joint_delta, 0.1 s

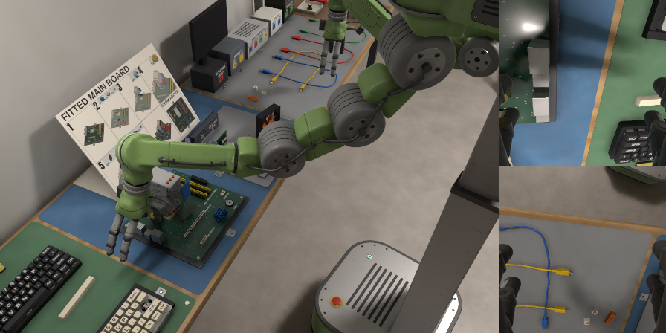R joints 6 -20 80 56 113 156 -3, 477 -236 161, 0 0 -100, -34 94 0, 126, tips 18 -74 147, 18 74 147, -18 74 147, -18 -74 147. L joints 43 32 16 51 141 106 30, 504 623 66, 9 21 -97, -29 94 18, 126, tips 19 74 146, 18 -74 146, -18 -74 146, -18 73 147. Torso joints 742. Base. Camera -149 957 930, 46 -55 -69, -78 -63 -2

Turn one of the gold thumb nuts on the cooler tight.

R497516488492501497505500 L482583445425521444548500t500500500i500500500m500500500 B499500502
